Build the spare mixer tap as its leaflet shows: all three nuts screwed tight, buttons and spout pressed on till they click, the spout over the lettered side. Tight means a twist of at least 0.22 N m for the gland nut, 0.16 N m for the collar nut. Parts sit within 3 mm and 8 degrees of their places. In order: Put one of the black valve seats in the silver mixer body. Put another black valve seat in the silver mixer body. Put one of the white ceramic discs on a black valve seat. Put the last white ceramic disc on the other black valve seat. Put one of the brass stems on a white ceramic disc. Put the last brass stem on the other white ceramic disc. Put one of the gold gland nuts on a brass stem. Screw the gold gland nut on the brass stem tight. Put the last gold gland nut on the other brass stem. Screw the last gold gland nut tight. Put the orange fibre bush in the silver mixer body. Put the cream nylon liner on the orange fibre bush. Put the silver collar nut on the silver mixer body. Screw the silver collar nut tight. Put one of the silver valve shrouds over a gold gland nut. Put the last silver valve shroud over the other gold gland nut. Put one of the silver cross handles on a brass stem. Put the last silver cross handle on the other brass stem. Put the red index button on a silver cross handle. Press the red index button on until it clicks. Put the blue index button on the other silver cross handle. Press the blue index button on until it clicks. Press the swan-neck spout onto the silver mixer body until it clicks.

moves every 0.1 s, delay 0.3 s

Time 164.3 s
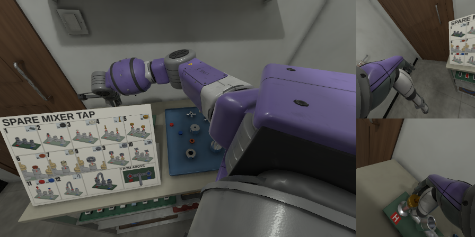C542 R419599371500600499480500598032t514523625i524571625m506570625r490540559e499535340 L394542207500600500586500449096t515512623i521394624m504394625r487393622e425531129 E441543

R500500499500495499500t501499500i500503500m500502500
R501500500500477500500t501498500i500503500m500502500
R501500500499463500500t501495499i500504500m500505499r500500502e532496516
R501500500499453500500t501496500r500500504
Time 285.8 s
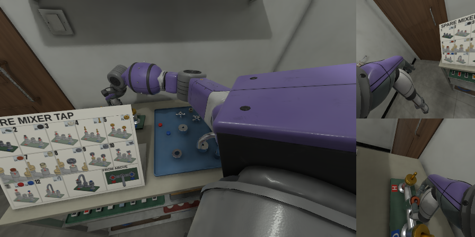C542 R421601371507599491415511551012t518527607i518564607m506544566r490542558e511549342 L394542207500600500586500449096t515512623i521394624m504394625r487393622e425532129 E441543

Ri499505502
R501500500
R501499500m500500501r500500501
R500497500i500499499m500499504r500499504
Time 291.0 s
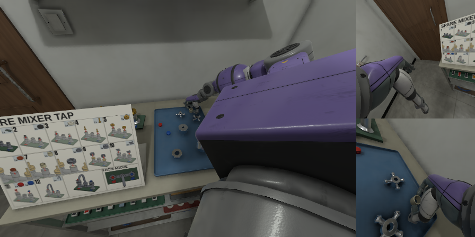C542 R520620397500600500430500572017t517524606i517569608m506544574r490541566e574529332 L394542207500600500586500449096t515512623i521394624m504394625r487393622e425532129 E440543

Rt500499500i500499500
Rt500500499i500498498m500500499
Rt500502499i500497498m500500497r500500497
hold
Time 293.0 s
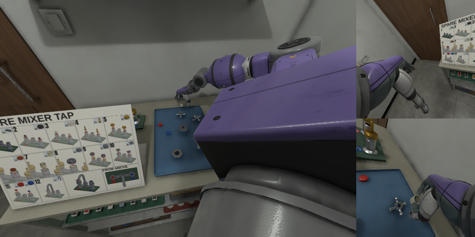C542 R501603392501600500430500572011t518529606i518564608m506545565r489542557e572528333 L394542207500600500586500449096t515512623i521394624m504394625r487393622e425532129 E440543

R448479486
R447480486
R447482486e462512515
R447484486e459510513
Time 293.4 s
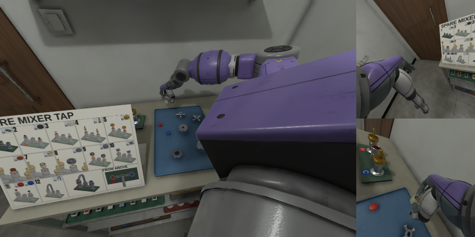C542 R482594387500600500431500572011t518529606i518564608m506545565r489542557e565532337 L394542207500600500586500449096t515512623i521394624m504394625r487393622e425532129 E440543

R446484486500500501500
R445490485
R445493486
R445502486
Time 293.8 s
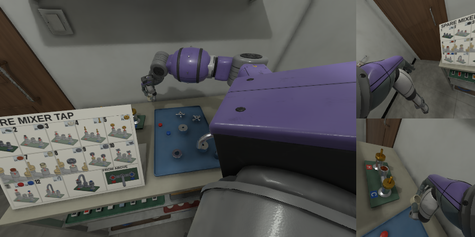C542 R460587381500600500431500572011t518529606i518564608m506545565r489542557e550537343 L394542207500600500586500449096t515512623i521394624m504394625r487393622e425532129 E440543

R447510486
R452522487
R461529489
R476529493
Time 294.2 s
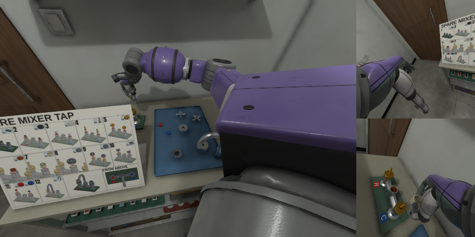C542 R438584376500600499431500572011t518529606i518564608m506545565r489542557e530542346 L394542207500600500586500449096t515512623i521394624m504394625r487393622e425532129 E441543

R490523497
R499513501
hold
R500501500
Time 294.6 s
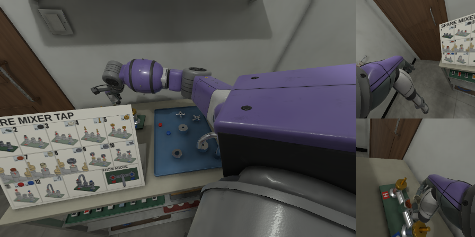C542 R422594371500600499431501572011t518529606i518564608m506545565r489542557e514548343 L394542207500600500586500449096t515512623i521394624m504394625r487393622e425532129 E440543

hold
hold
hold
hold
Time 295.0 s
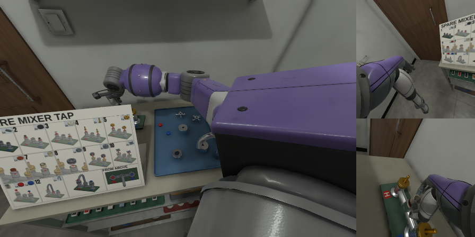C542 R421597371500600500431500572011t518529606i518564608m506545565r489542557e513549343 L394542207500600500586500449096t515512623i521394624m504394625r487393622e425532129 E440543

hold
R501502500
R502504500e502498501
R502506500
R501507500
R500508500
R500508500t499501499i500496499
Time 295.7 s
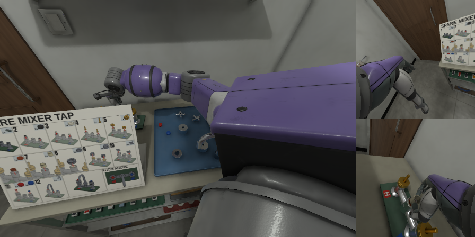C542 R422598371500600500431500572011t518529606i518564608m506545565r489542557e514549343 L394542207500600500586500449096t515512623i521394624m504394625r487393622e425532129 E440543

R500506500t499500500i500499500
Rt500499500i500501500
Rt500499500i500502500
Rt500498500i500502500
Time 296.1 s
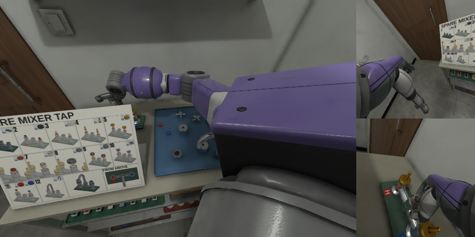C542 R422601371499600500431500572011t518529606i518564608m506545565r489542557e514550343 L394542207500600500586500449096t515512623i521394624m504394625r487393622e425532129 E441543

Rt500497500i500503500
Rt500496501i500504501
Rt500497500
Ri499503501
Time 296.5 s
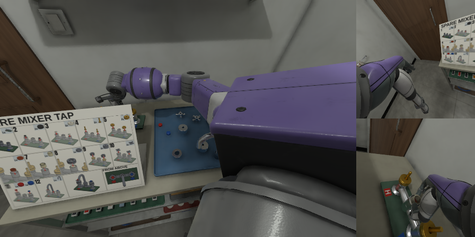C542 R422601371499600500431500572013t518527606i518565607m506545565r489542557e514550343 L394542207500600500586500449096t515512623i521394624m504394625r487393622e425532129 E440543

R500500500i499502501
R500498500t500501500m500499502r500499502
R500497500t499501500i500499500m500499505r500499505
R500497500m500499507r501498506
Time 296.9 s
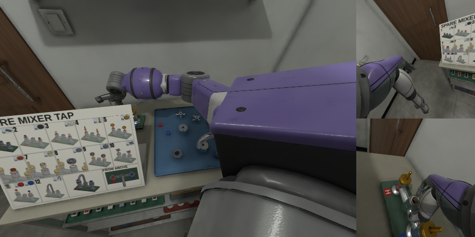C542 R422602371500600500431500572018t518524606i518569608m506545565r489542557e514550343 L394542207500600500586500449096t515512623i521394624m504394625r487393622e425532129 E440543

Rm500500506r501499505
Rm500500504r500499503
Rr500500502
Rm500500501
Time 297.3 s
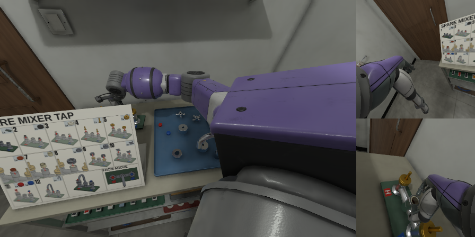C542 R422601371500600500431500572017t517524606i517569608m506544570r490541562e514550343 L394542207500600500586500449096t515512623i521394624m504394625r487393622e425532129 E440543

Rr500500501
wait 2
Rt501498504i499504506m500500505
Rt501489514i500515515m499505523
Rt502476517i501528515m499527543
Rt500469511i504529507m500552542
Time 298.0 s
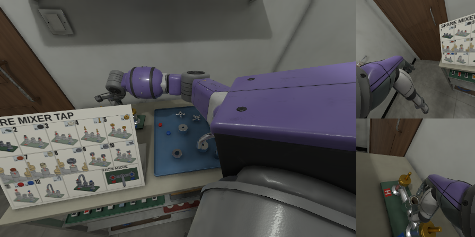C542 R422601371500600500431500572017t517525606i517569608m506544574r490540566e514550343 L394542207500600500586500449096t515512623i521394624m504394625r487393622e425532129 E440543

Rt498477503i505516501m501554524
Rt497488499i505505500m501540511
Rt497495499i504503500m501517500
hold
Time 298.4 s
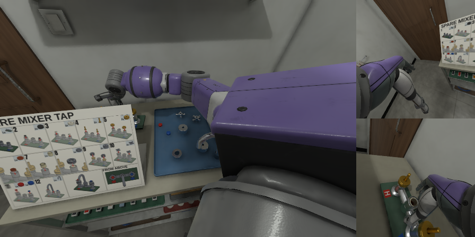C542 R422600371499600500431500572079t518496624i519601625m505579623r490540566e514549343 L394542207500600500586500449096t515512623i521394624m504394625r487393622e425532129 E440543

Rt500501500i501500500m500500499
R500491500500498500500t500511501i500490501m500493500
R500478500500495500500t500516501i500487501m500487500
R503465500500489500500t500515500i500487500m500487500
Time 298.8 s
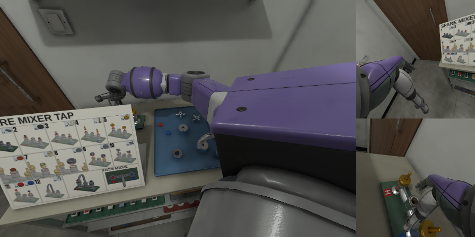C542 R422601371500600500431500572096t515488623i524606624m506606625r490540566e514550343 L394542207500600500586500449096t515512623i521394624m504394625r487393622e425532129 E440543

R506458499500484500500t500513500i500489500m500488500
R512459498500481500500t500507500i500488500m500488500
R516464496500480500500t500507500i500495500m500490500
R523473494500480500500t500504500i500495500m500495500
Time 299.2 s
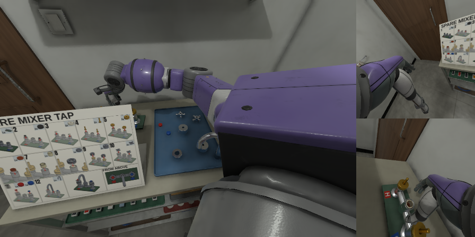C542 R423591371500600500423500564070t515506624i524590625m506592625r490540566e516547344 L394542207500600500586500449096t515512623i521394624m504394625r487393622e425532129 E441543

R529480492500480500500t500502500i500499500m501500500e531488503
R536491490499481500500t500506500i500496500m500498500r500500498
R543501488499481499500t500501500i500499500m500499500r500500501
R549510486499481499500t500505500i500497500m500496500r500500499
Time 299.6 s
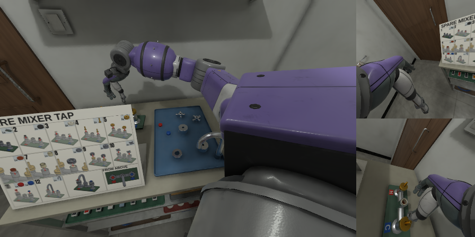C542 R430577369499600501408499540053t515513624i524581625m506581625r490540566e524541346 L394542207500600500586500449096t515512623i521394624m504394625r487393622e425532129 E440543

R551516484499481500500t500498500i500501500m500499500r500500501
R552519481499480500500i500501500
R550520477499480499500t500497500
R547520473499480499500
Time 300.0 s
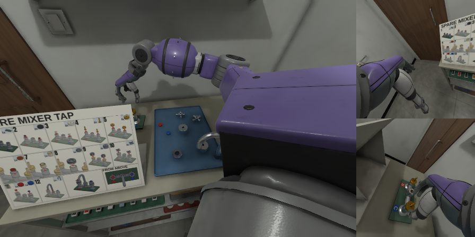C542 R448578364500600501401500514047t515517624i524578626m507579625r490540565e541539345 L394542207500600500586500449096t515512623i521394624m504394625r487393622e425532129 E440543

R545521470499480499500
R544521466499480500500
R542521463499481500500
R538520461499481499500
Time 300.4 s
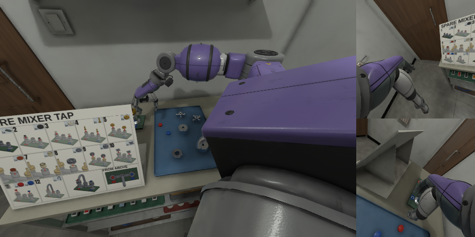C542 R468585354500600501401500486050t515514624i524580625m506579625r490540566e560534340 L394542207500600500586500449096t515512623i521394624m504394625r487393622e425532129 E440543

R535520459499480499500e520491486
R531520461499480499500
R528519465499481500500
R526522469499483499500
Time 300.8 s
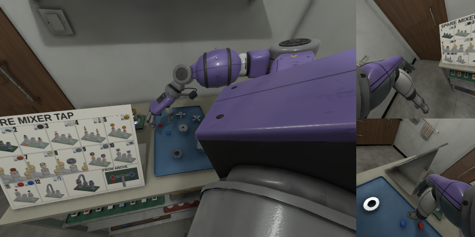C542 R484593339500600501409500459050t515514624i524580625m506579625r490540566e572527333 L394542207500600500586500449096t515512623i521394624m504394625r487393622e425532129 E440543

R523523472499485499500
R516524480500489499500
R509522489500494499500
R503516496500497500500
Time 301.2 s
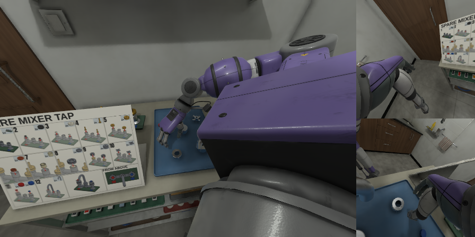C542 R495602325500600500422500437050t515514624i524580625m506579625r490540566e578525329 L394543207500600500586500449096t515512623i521394624m504394625r487393622e425532129 E440543

hold
R500502500
hold
R500501500
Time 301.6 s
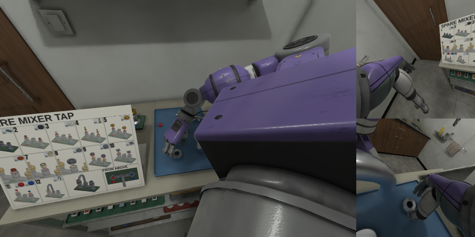C542 R499610320500600500428500431050t515514624i524580625m506579625r490540566e577525329 L394542207500600500586500449096t515512623i521394624m504394625r487393622e425532129 E440543

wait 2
R500501500
R500506499
R500512499
R500514499
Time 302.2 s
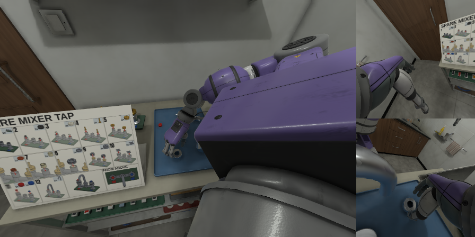C542 R499610321500600500428500431050t515514624i524580625m506579625r490540566e577525330 L394542207500600500586500449096t515512623i521394624m504394625r487393622e425532129 E440543

R500514500
R500511500
R500507500
R500503500
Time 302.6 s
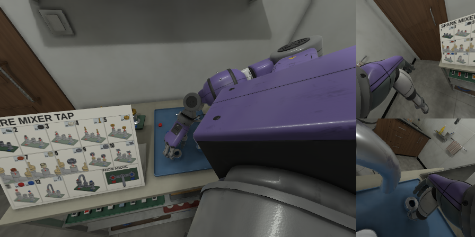C542 R499614320500600500428500431050t515514624i524580625m506579625r490540566e575527331 L394542207500600500586500449096t515512623i521394624m504394625r487393622e425532129 E440543

hold
hold
Rt500503500i500497500m500497500
Rt500505500i500495500m500495500
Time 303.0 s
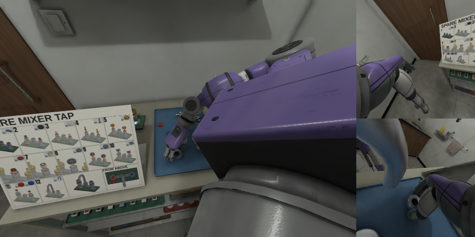C542 R499617320500600500428500431050t515514624i524580625m506579625r490540566e574528332 L394542207500600500586500449096t515512623i521394624m504394625r487393622e425532129 E440543

Rt500505500i500495500m500495500
Rt500504500i500495500m500495500
Rt500504500i500495500m500495500
Rt500499500i500494500m500495500
Rt500501500i500499500m500499500
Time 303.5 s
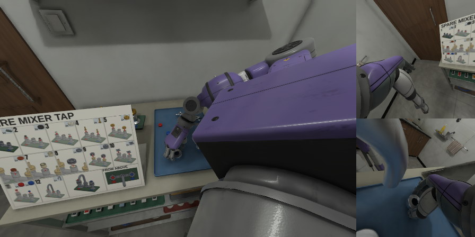C542 R499617320500600500428500431041t515519624i524575626m506574625r490540566e574528332 L394542207500600500586500449096t515512623i521394624m504394625r487393622e425532129 E440543

Rt500506499i499499499m500499499r500500499
Rt501512498i499498499m500498499r500500497
Rt501513498i499495499m500495499
Rt501511498r500500497
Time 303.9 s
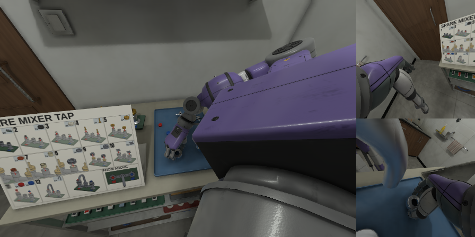C542 R498617320500600500428500431039t515518624i524571626m506572625r490540566e574528332 L394542207500600500586500449096t515512623i521394624m504394625r487393622e425532129 E440543

Ri500493499m500493498r500500497
hold
Rt500511498r500500497
hold
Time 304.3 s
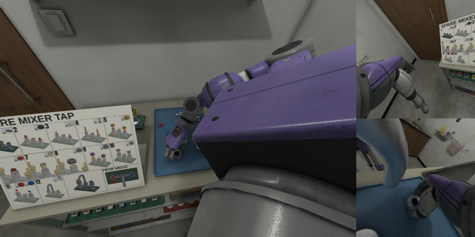C542 R499617320500600500428500431036t515521624i523572625m507572625r490540562e574528332 L394542207500600500586500449096t515512623i521394624m504394625r487393622e425532129 E440543

Ri499495499r500501497
Re501504499
Re505508497
Rr500501499
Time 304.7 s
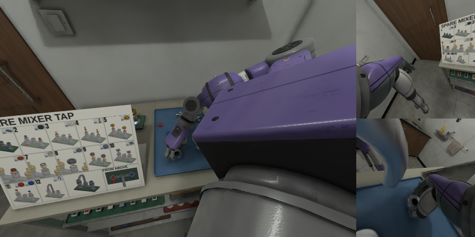C542 R499617320500600500428500431036t515520624i524571625m507572625r490541558e574528332 L394542207500600500586500449096t515512623i521394624m504394625r487393622e425532129 E440543

Re505509497
Re504510497
Rt501512498r500501499e506512496
hold
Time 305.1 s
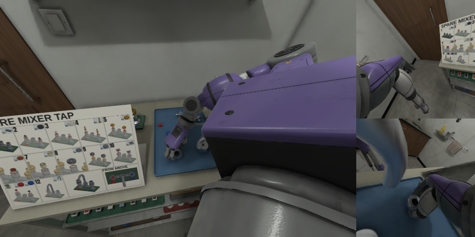C542 R499617320500600500428500431036t515520624i524571625m507572625r490542557e575530331 L394542207500600500586500449096t515512623i521394624m504394625r487393622e425532129 E440543

Re504511497
Re505512495 Le501500500
Re506516494 Le500500501
Re506515493
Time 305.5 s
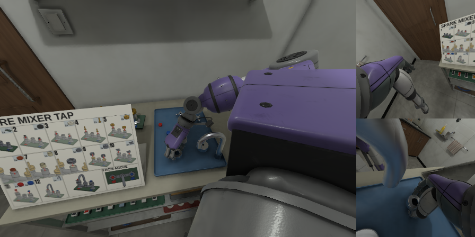C542 R499617320500600500428500431036t515520624i524571625m507572625r490543556e577534329 L394542207500600500586500449096t515512623i521394624m504394625r487393622e425532129 E440543

Re505513494
Re505516493
hold
hold
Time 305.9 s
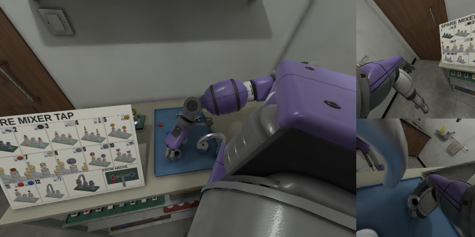C542 R499617320500600500428500431036t515520624i524571625m507572625r490543556e579539327 L394542207500600500586500449096t515512623i521394624m504394625r487393622e425532129 E440543

hold
R500496500
R500490501
R495480506e498496502
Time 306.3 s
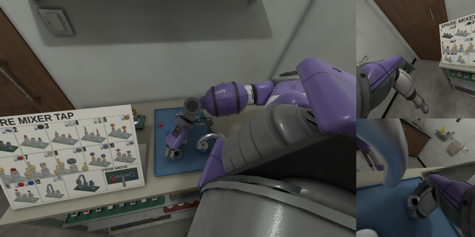C542 R499617320500600500428500431036t515520624i524571625m507572625r490543556e581543326 L394542207500600500586500449096t515512623i521394624m504394625r487393622e425532129 E440543

R489471514500502500500e494493506
R479468525500503500500e486493513
R472469535500505500500
R467472540500505500500
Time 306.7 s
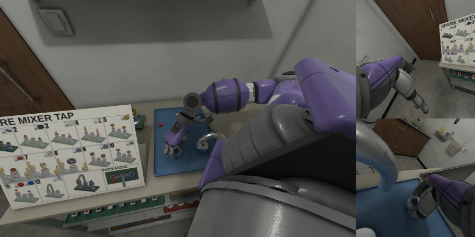C542 R497612322500600500428500431036t515520624i524571625m507572625r490543556e581542325 L394542207500600500586500449096t515512623i521394624m504394625r487393622e425532129 E440543

R466476541500505500500
R465477540500505500500
R464478538500505500500
R460477537500504500500
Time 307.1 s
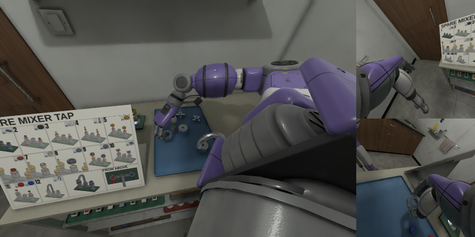C542 R486600336500600500423500436036t515520624i524571625m507572625r490543556e573539332 L394542207500600500586500449096t515512623i521394624m504394625r487393622e425532129 E440543

R459478534501504500500
R455477531501505500500e454481514
R454477527501505500500e452481510
R452477523501505500500e450483507
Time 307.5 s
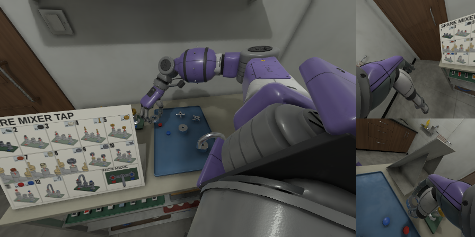C542 R470590351500600499420500440036t515520624i524571625m507572625r490543556e557532341 L394542207500600500586500449096t515512623i521394624m504394625r487393622e425532129 E440543

R450478519501505500500e448486502
R447480517501505500500e444489499
R447484515501505501500e444494496
R449499514501506501500e443502493
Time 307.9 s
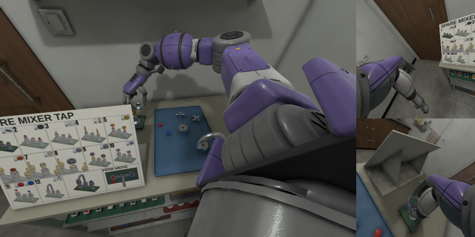C542 R451581362501600499416500446036t515520624i524571625m507572625r490543556e537524345 L394542207500600500586500449096t515512623i521394624m504394625r487393622e425532129 E440543

R451513514501506500500e443513488
R465532510501506500500e458524491
R478545506500506500500e473528493
R492538504
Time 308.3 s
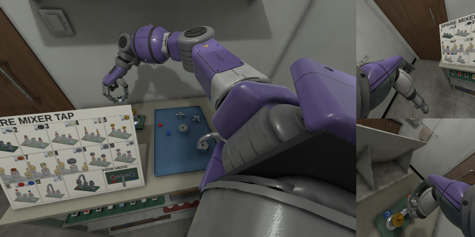C542 R429577368500600500412500453036t515520624i524571625m507572625r490543556e513523344 L394543207500600500586500449096t515512623i521394624m504394625r487393622e425532129 E440543

R498529502501502500500
R500514501
R500506500
hold
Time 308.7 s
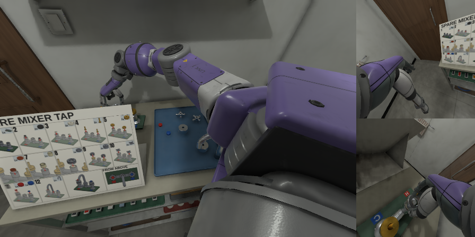C542 R421592370500600499409500458036t515520624i524571625m507572625r490543556e499531340 L394542207500600500586500449096t515512623i521394624m504394625r487393622e425532129 E440543

R501501500
hold
hold
hold
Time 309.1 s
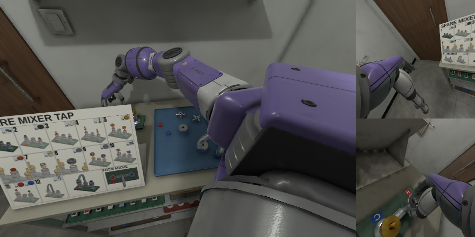C542 R421594370500600500409500459036t515520624i524571625m507572625r490543556e499533340 L394542207500600500586500449096t515512623i521394624m504394625r487393622e425532129 E440543

R500502500t502512498m499494498
R500504499
R500506499
R500506500
R500506500
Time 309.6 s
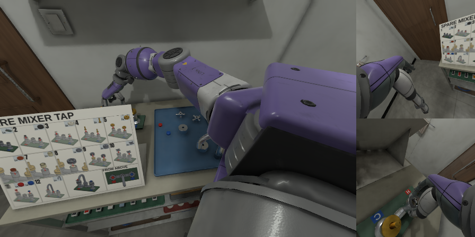C542 R421595370500600500409500459036t516520624i524571625m506572625r490543556e499534340 L394542207500600500586500449096t515512623i521394624m504394625r487393622e425532129 E440543

R500505500
R500504500
hold
hold
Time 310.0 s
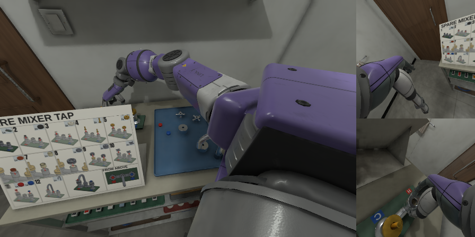C542 R421597370500600500409500459036t516520624i524571625m506572625r490543556e499535340 L394542207500600500586500449096t515512623i521394624m504394625r487393622e425532129 E440543

R501501500500503500500t500517497i499492499m500492498
R501501500500508500500t500519496i499490498m500491498
R500501500500520500500t500520495m500490497
R500501501500531500500i499490498m500489497e528480508
R500501500500537500500t502520495
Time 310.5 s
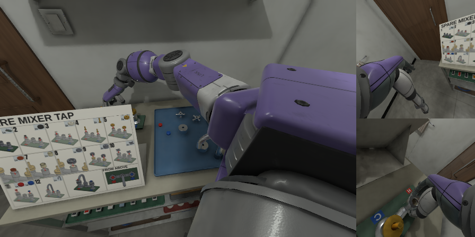C542 R421598370500600500407500463035t515521624i524571626m506572625r490543556e501535341 L394542207500600500586500449096t515512623i521394624m504394625r487393622e425532129 E441543

R500501500500536500500
R500502500500535500500e497462495
R500501500500531500500e488462491
R501501500500528500500e488475492
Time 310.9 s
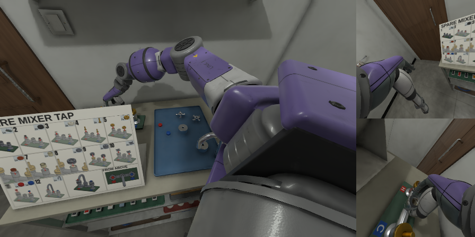C542 R421598370501600500400501503035t515521624i524571625m506572625r490543556e508528343 L394542207500600500586500449096t515512623i521394624m504394625r487393622e425532129 E440543

R500501500500526500500
R500501500500525500500
R500501500500528499500e492501498
R500502500500538499500e492512501
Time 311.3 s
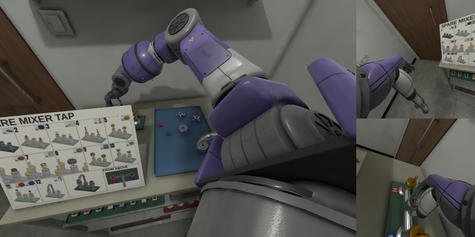C542 R421598370500600500410500544035t515521624i524571626m506572625r490543556e506515341 L394543207500600500586500449096t515512623i521394624m504394625r487393622e425532129 E441542

R500501500500547500500e486520500 Le500501500
R499501501500553500500e477527497 Le502497499
R499501501500556500500e467529491
R500501501500557499500
